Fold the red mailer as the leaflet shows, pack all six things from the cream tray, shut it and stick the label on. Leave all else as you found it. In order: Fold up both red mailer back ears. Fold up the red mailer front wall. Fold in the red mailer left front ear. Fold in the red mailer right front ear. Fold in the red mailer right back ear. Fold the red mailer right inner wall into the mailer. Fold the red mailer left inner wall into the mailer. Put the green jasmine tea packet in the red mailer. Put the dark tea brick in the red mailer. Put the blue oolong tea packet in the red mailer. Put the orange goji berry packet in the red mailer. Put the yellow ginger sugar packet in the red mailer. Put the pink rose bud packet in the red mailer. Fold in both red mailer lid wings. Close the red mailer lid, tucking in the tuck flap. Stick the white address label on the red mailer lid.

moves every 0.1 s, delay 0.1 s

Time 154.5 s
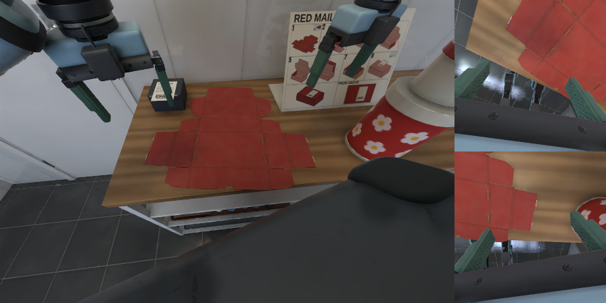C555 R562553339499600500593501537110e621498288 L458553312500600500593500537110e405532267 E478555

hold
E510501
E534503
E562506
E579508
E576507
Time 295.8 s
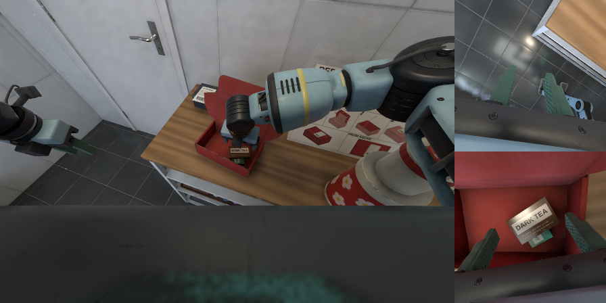C557 R514618336509597525593501462096e579538307 L401593310500598521600500500040e355543236 E500557

R541459489497499500500e543475484
R549460487499492500500e553474476
R552461489499490500500e554479471
R552462493499490499495e553484467
R552465500499490499500e547489466
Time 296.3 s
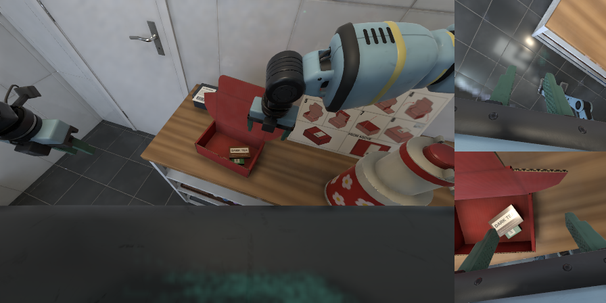C557 R535596331507598520593501464096e603525297 L401593310501598521600500500040e355543236 E500557

R552467507500489499493e541493466
R551470516500489499500e534498470
R551472521499490500493e526500473
R552473525499490500500e521500477
R551472526500490499493
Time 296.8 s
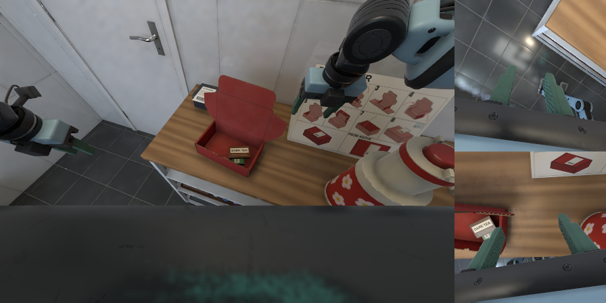C557 R563579335503598520599500483077e624522279 L401593310501598521600500500040e355543236 E500557

R550472525500490499500
R547475523500491499500
R529485514500494499500
R511494505
hold
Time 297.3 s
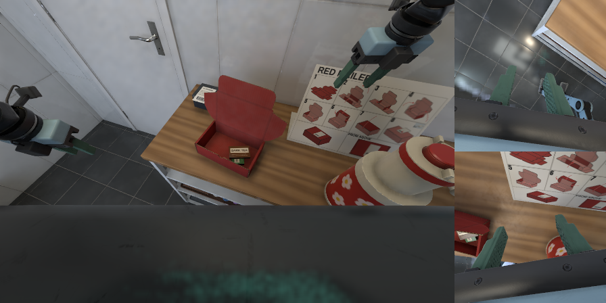C557 R587566347500598521600500499070e629523273 L401593310500598521600500500040e355543236 E500557

R499500500
hold
hold
hold
R499501501
hold
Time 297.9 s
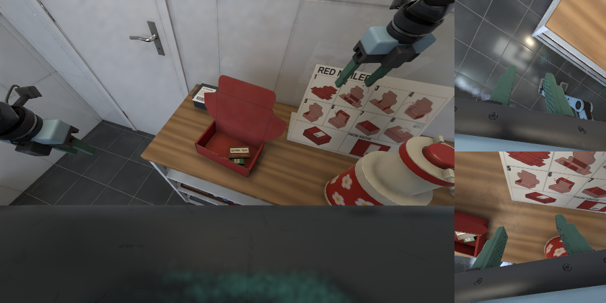C557 R587566347501598521600499500070e629523273 L401593310500598521600500500040e355543236 E500557

hold
hold
B500499499
B500496496
B500491491
B499487486
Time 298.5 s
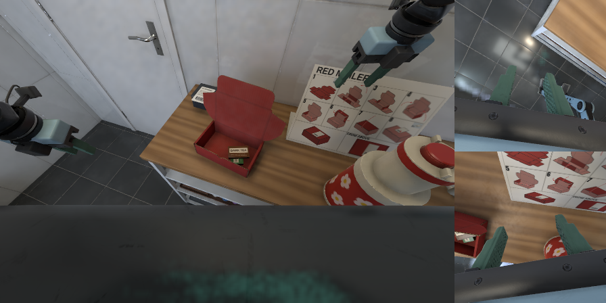C557 R587566347501598521600499500070e629523273 L401593310501598521600499500040e355543236 E500557

B499483482
B499479478
B499475474
B499472471
B498469468
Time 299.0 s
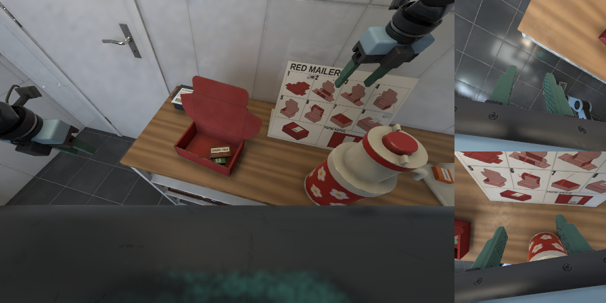C557 R587566347501598521600499500070e627523274 L401593310501598521600499500040e354543235 E500557

B498466465
B498464463
B498463461
B497463461
B497462460
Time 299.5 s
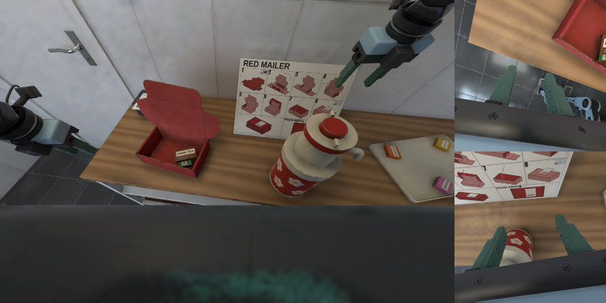C557 R587566347501598521600499500070e626523275 L401593310500598521600500500040e353543234 E500557

B498463461
B498463461
R500500500 B498464463
B498466464
B498469467
